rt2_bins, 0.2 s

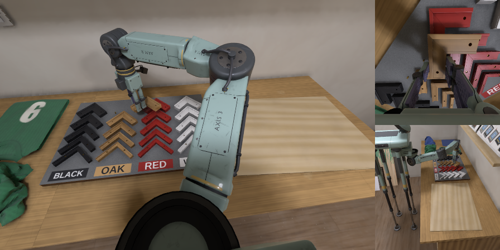R 744 136 92, -1 0 -100, -74 -67 1, 35. Base. Head -8 50. Camera 232 -11 526, 64 -9 -77, -14 -99 0

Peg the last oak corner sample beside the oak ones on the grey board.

0 141 167 127 129 128 130 197 128 128 128 128 128
